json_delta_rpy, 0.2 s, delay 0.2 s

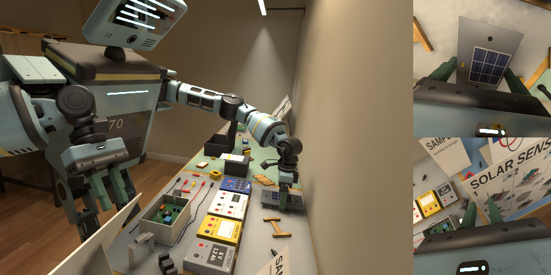R 452 -292 242, 56 -4 -83, 0 -100 5, 27. L 633 316 28, 0 0 -100, -30 95 0, 105. Base. Camera 823 -537 505, -52 80 -29, 83 56 5

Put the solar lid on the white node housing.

{"left": {"position": {"x": -2.6, "y": -2.6, "z": 22.5}, "rotation": {"roll": 0.0, "pitch": 0.1, "yaw": 0.9}, "grip": 0.87}}
